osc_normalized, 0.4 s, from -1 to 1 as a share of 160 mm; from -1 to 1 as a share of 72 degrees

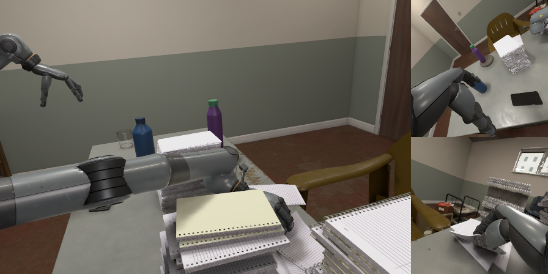R 650 -663 810, 23 -52 -82, -38 -83 42, 0, tips 15 38 125, 24 52 125, 6 52 125, -13 49 121. L 597 115 1128, -1 0 -100, -86 50 1, 96, tips 17 13 122, 29 -106 123, 6 -107 125, -18 -107 121. Camera 7 -822 1300, 80 49 -33, 49 -87 -8

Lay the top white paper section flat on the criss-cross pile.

[0.002, 0.009, -0.057, 0.000, 0.000, 0.000, 0.57, -0.013, -0.208, 0.039, 0.013, 0.168, 0.025, 0.000, 0.122, 0.014, -0.008, 0.115, 0.003, 0.000, 0.001, 0.000, 0.000, 0.000, 0.000, -1.00, 0.000, 0.000, 0.000, 0.000, 0.000, 0.000, 0.000, 0.000, 0.000, 0.000, 0.000, 0.000]
